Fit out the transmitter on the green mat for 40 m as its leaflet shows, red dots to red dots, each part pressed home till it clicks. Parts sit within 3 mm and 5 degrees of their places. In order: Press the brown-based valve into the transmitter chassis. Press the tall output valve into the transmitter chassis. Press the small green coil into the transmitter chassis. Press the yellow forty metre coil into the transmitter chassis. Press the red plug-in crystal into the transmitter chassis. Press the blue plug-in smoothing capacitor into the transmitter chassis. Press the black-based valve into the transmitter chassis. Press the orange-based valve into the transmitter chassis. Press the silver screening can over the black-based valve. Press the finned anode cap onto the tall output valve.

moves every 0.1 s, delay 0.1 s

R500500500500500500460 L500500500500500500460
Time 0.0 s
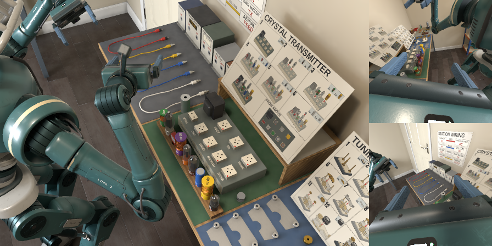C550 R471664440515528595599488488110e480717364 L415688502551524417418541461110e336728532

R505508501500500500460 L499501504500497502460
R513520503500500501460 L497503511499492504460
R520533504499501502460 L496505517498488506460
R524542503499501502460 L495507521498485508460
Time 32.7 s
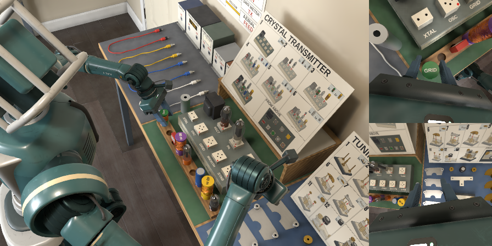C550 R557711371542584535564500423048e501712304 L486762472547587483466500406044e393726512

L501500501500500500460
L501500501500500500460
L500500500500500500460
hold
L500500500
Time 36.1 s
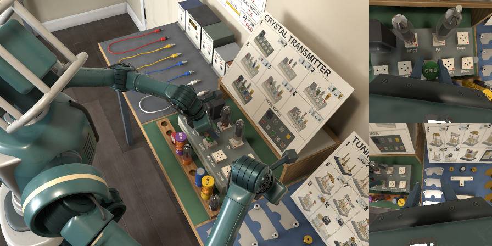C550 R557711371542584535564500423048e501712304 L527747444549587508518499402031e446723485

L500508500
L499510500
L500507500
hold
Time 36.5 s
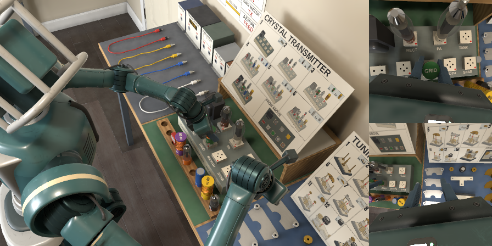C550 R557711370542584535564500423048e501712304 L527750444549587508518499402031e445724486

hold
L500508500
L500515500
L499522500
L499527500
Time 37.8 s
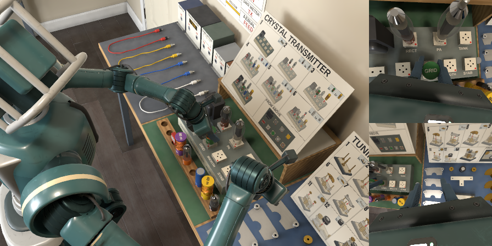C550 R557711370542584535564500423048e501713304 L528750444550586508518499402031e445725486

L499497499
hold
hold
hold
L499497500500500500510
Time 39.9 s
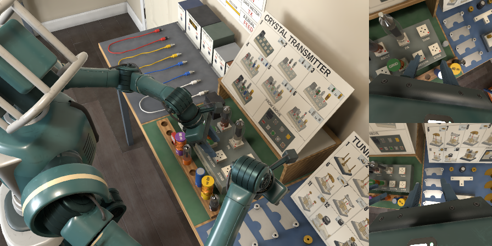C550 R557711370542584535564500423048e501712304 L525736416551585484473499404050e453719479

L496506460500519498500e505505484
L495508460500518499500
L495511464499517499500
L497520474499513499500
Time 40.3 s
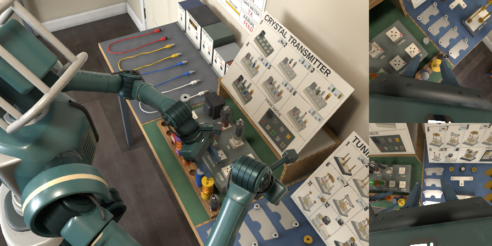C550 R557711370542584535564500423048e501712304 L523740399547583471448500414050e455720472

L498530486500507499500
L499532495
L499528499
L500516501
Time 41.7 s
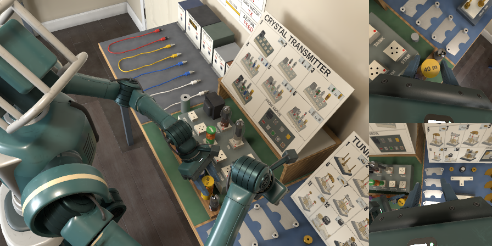C550 R557711371542584535564500423048e501712304 L522753396546583469443500418050e452726471

L500500500500500500460
L500500500500500500461
hold
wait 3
L500486500
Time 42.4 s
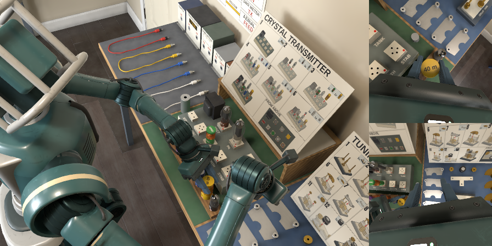C550 R557711371542584535564500423048e501712304 L522753396546583469443500418038e452726471

L500471500
L501459500
L502457501
L510461507500496500500
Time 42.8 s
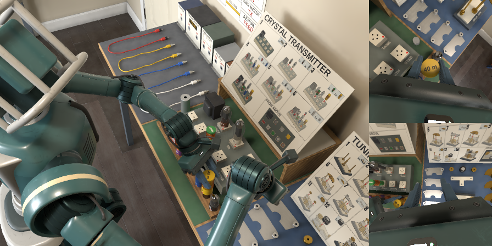C550 R557711371542584535564500423048e501712304 L523741396546583468443500418038e456719471

L519471514500491500500
L528485521500487500500
L533495525500485500500
L535500528500484500500e504494494
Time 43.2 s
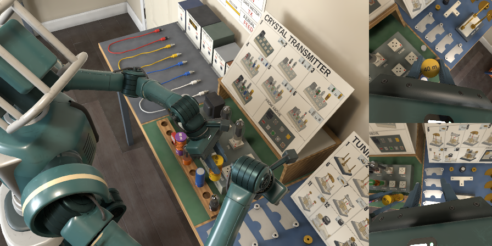C550 R557711370542584535564500423048e501712304 L531730403550583475455500411038e460713470

L536500528500484500500
L535500528501483499500
L535499527501483499500
L535500528501484499500
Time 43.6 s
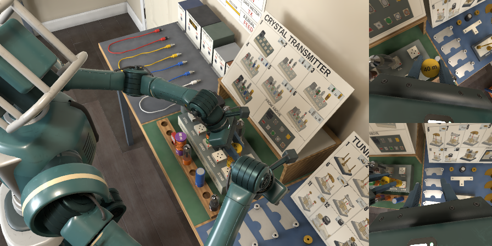C550 R557711371542584535564500423048e500712304 L546731415554583488478500402037e462708466

L533501526500485500500
L524508519500489500500
L513514510500494499500
L505512504501497499500
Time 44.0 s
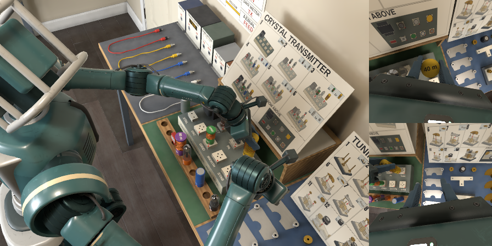C550 R557711370542584535564500423048e500712304 L558733424555584498496500400037e464705461

hold
L500500499500500500500
hold
L499500500
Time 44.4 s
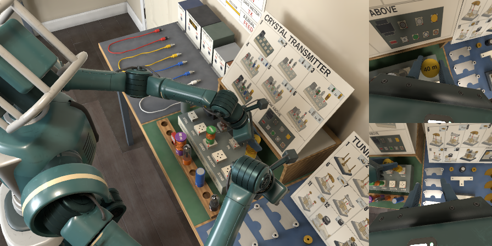C550 R557711370542584535564500423048e500712304 L559735424556583499498501400037e464705461

L499502500
L499504500
L499505500
L499505500499501500500
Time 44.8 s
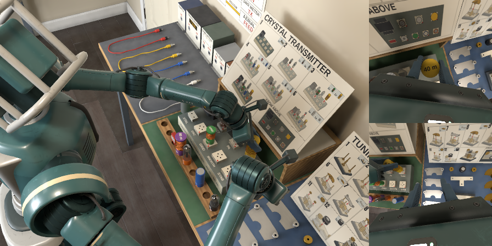C550 R557711370542584535564500423048e500712304 L559736424555583499498501400037e464706461

L500506500
L500506500
L500508500
L500509500
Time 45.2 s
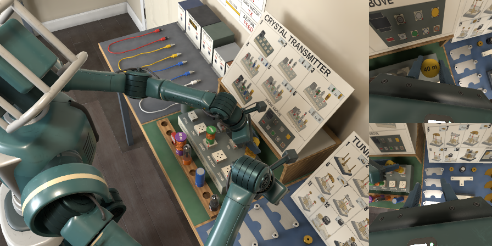C550 R557711370542584535564500423048e500712304 L559739424556583498497500400038e464708461

L500506500
hold
hold
L499508499
L499515500
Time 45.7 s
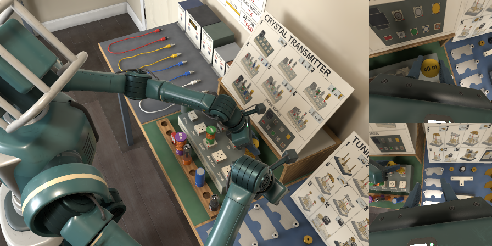C550 R557711371542584535564500423048e500712304 L559740424556583498497500400038e463708461

L500522500e498505502
L500528500e498506501
L499528500
hold
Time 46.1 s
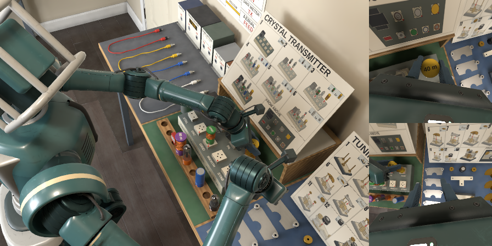C550 R556710371542584535564500423048e500712304 L559740424558581498497501400038e463708462

hold
L498520501
L498512501
L498505500
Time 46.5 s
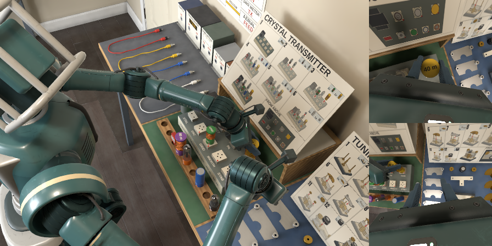C550 R557711370542584535564500423048e500712304 L559740424558582498497500400038e463708463

L499499500
L499497500
hold
hold
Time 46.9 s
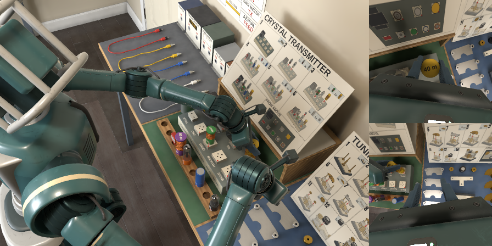C550 R557711370542584535564500423048e501712304 L559741424556583498497500400037e464707462

L499497500500499500510
hold
hold
hold
hold
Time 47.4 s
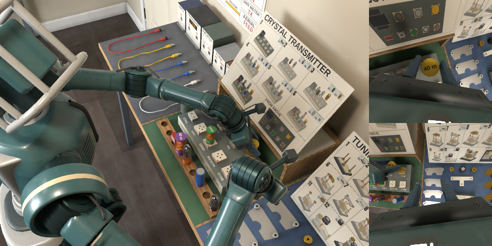C550 R557711371542584535564500423048e501712304 L558740424556583499497500400047e464706462

hold
hold
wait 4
L500486500
L500471500
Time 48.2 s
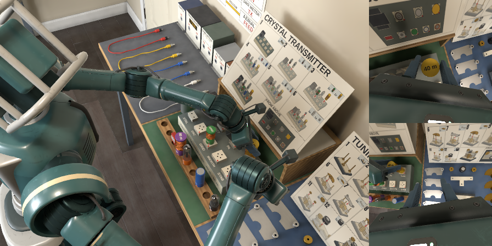C550 R557711371542584535564500423048e501712304 L558738424555583499498500400047e464706462

L499460500500501500500
L496460501500502500479
L486470506500507501500
L474484511500513501500
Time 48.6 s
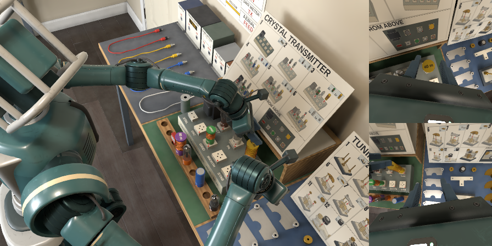C550 R557711370542584535564500423048e501712304 L556722425555583496493500400038e465699466

L466501515501517502500
L463511516501518502500
L462516515500519502500
L461517515500519502500
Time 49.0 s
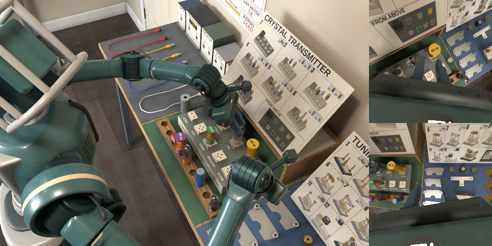C550 R557711370542584535564500423048e500712304 L541724431551584483468501405026e457706482

L461517516501519502500
L461516516501519502500
L462516515500519502500
L462516515500519502500e470516524
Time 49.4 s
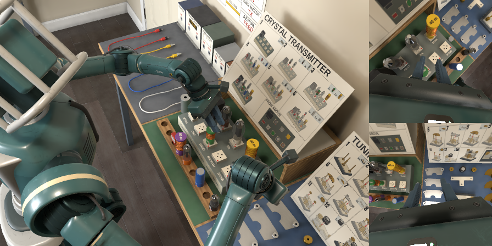C550 R557711371542584535564500423048e500712304 L525731438544585472444502417026e445712495

L461517516501519502500
L461516516501518502500
L461515516500518502500
L461516516500518502500
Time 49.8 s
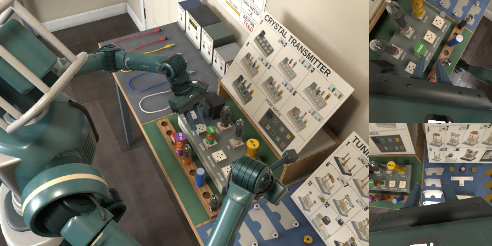C550 R557711370542584535564500423048e501712304 L508737444533586462424501436026e432717504

L464520515501518501500
L467525514501516501500
L477531509500511501500
L488534504500506501500
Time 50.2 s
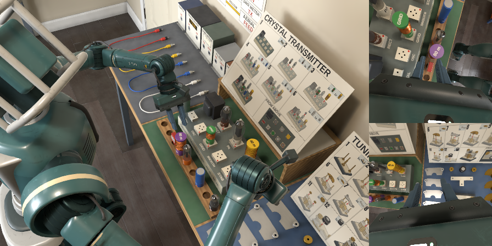C550 R557711371542584535564500423048e501712304 L495747450524587457411501454026e419720510

L496535502
L499533501
L500531500
L500527499
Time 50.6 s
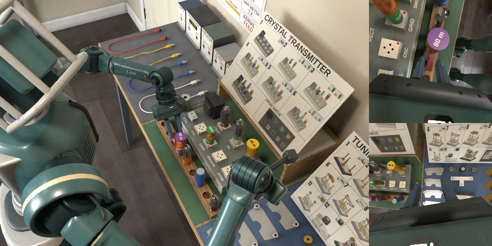C550 R557711371542584535564500423048e501712304 L494761450522587457411501455026e416724509

L499516500
L500506500
hold
L500500500
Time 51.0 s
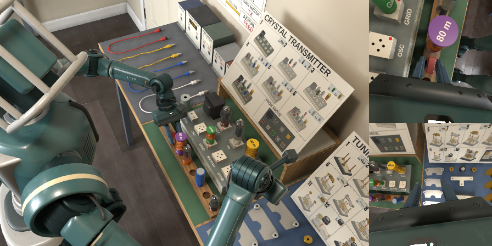C550 R557711371542584535564500423048e501712304 L494766450522587457411501455026e415726508

hold
hold
L500499500
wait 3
L500499500500500500473
hold
hold
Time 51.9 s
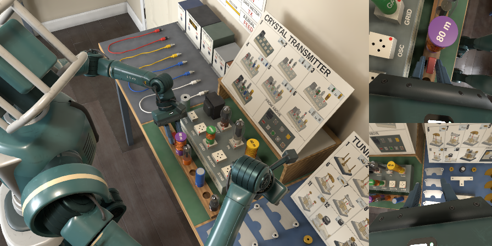C550 R557711371542584535564500423048e501712304 L494765450522587457411501455019e415726508

hold
hold
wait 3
L500486501
L500471501
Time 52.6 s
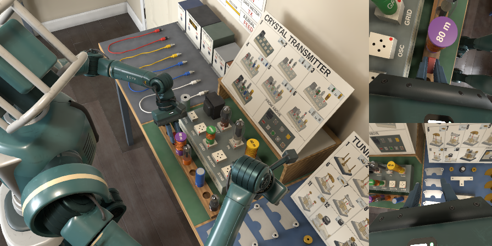C550 R557711371542584535564500423048e501712304 L494765450522587457411501455015e415725508

L501459500
L502457501
L507461509
L513472517
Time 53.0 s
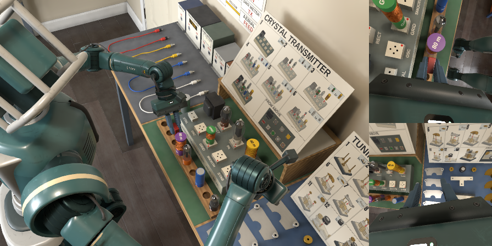C550 R557711370542584535564500423048e501712304 L495748451523587457411501455015e419719510

L521485527
L526495533
L527500536500501500500
L525502534
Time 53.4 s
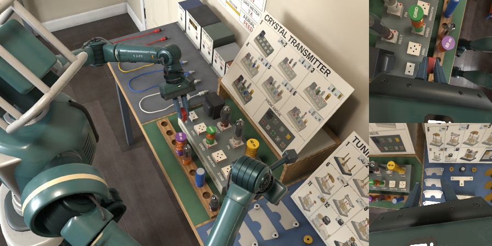C550 R557711371542584535564500423048e501712304 L504742463522587456410500456015e424715510

L518509524
L510515513
L504513505
hold
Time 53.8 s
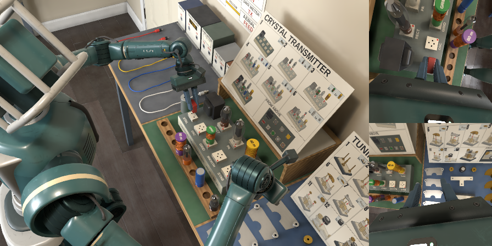C550 R557711371542584535564500423048e501712304 L510747472522587456410500456015e426715509

L500500500501500500500
hold
L499500500
L499502499
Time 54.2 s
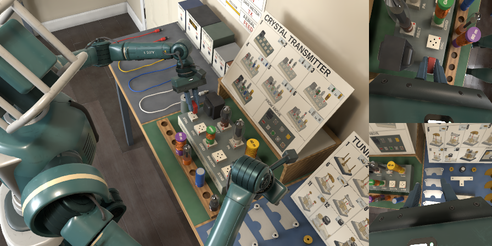C550 R557711370542584535564500423048e501712304 L510747472522588457410501456015e426715509

L499504499
L499505499
L499505500
L500505500
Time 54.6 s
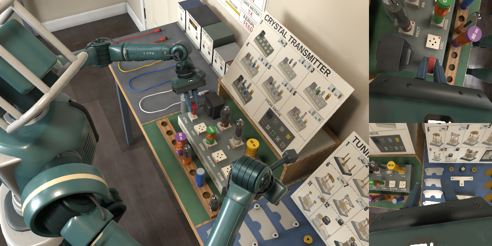C550 R557711371542584535564500423048e501712304 L510748472522588457410501456015e425716509

L500506500
L500508500
L500509500
L500506500
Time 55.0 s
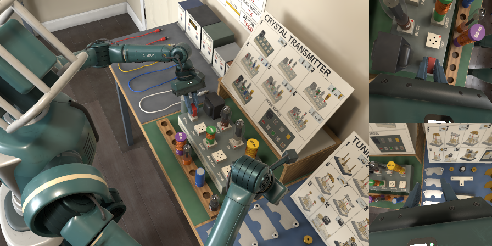C550 R557711370542584535564500423048e501712304 L510751472522588457410501456015e425717509

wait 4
L500501500
hold
hold
L499507500
L499513500
L499519500500500500500
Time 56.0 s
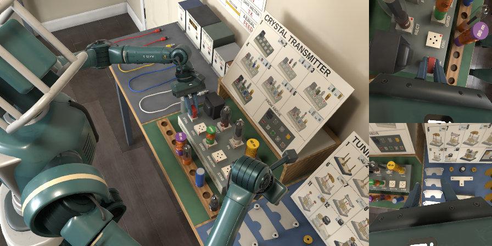C550 R557711370542584535564500423048e501712304 L510752472523587457410502456015e425717509

L499524500
L499525500
hold
hold
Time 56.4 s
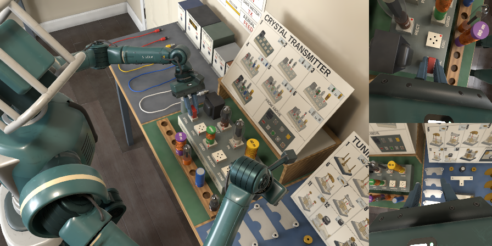C550 R556711370542584535564500423048e500712304 L510753472523587456410502456015e424717508

L499517500
L499510500
L499504500
L499499500
L500497500
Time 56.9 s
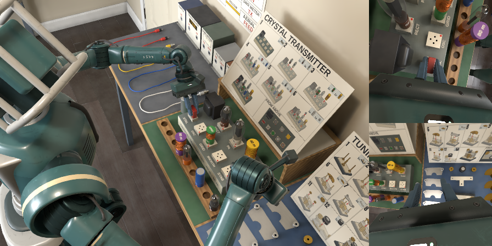C550 R557711370542584535564500423048e501712304 L510753472522587456410501456015e425717509

hold
hold
L499497500500500500510
L499497500500500500509
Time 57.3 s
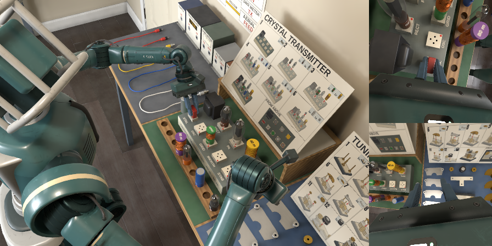C550 R557711371542584535564500423048e501712304 L510752471522587456410501456019e425717509

hold
hold
hold
hold
L501485500
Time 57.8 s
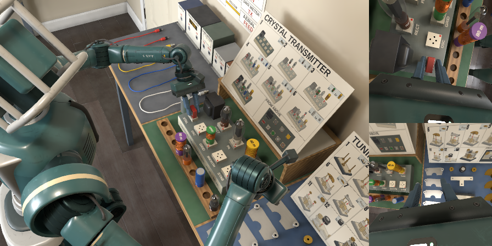C550 R557711371542584535564500423048e501712304 L510752472522587456410501456024e425717509

L501469499
L501459495
L501460487500498500517
L503473470500496500500
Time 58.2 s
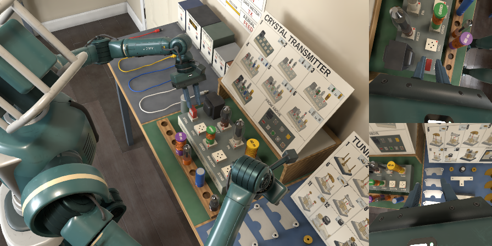C550 R557711371542584535564500423048e501712304 L510737469523587457410501456024e428711510

L505488454499495500500
L506499446499494500500
L505502445499494499500
L505504444499494499500e520511479
